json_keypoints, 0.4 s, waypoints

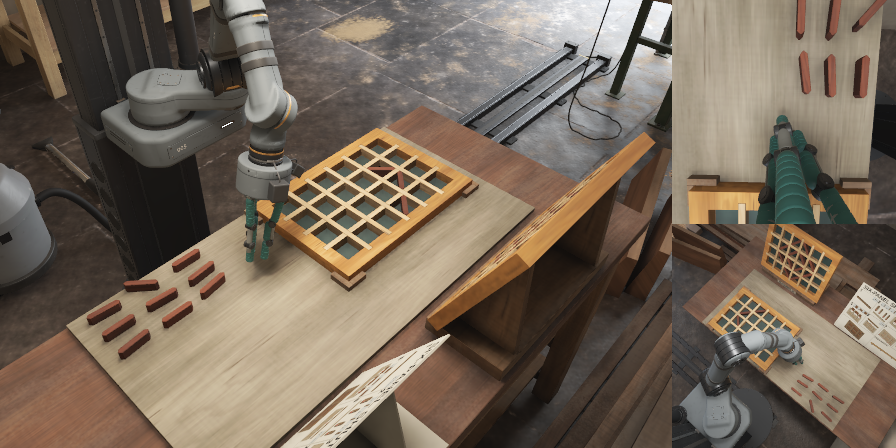R 484 -90 76, 8 -30 -95, -72 -68 15, 21. Base. Camera 1186 -592 963, -50 52 -69, 72 70 1
{"arm": {"points": [473.9, -54.9, 189.9, 498.4, -76.4, 72.6, 468.9, -104.3, 78.8]}, "base": [0.0, 0.0, 0.000]}

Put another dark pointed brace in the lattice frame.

{"arm": {"points": [451.4, -142.5, 181.9, 473.1, -167.3, 64.7, 441.0, -192.0, 71.1]}, "base": [0.0, 0.3, 0.000]}
